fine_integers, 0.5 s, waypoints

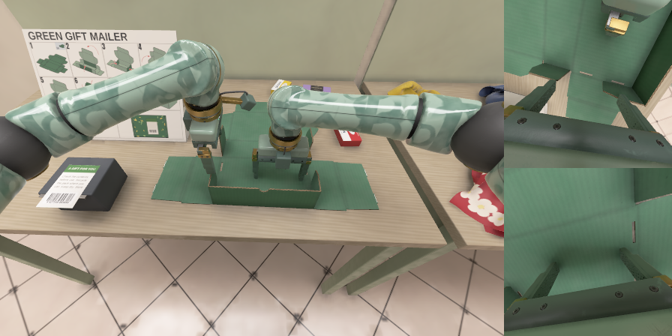R 552 -59 795, 1 0 -100, -3 -100 0, 109. L 566 105 872, 14 2 -99, -99 1 -14, 109. Base. Camera 204 2 1229, 65 2 -76, 3 -100 0
55174,-5907,79479,31399,-508,205,10893,56581,10509,87160,-21285,21520,-1250,10939,0,0,0

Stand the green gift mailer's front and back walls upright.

55157,-5928,78091,31308,-478,105,10976,61579,10653,88160,-21717,21962,-414,10957,-7,-4,-2
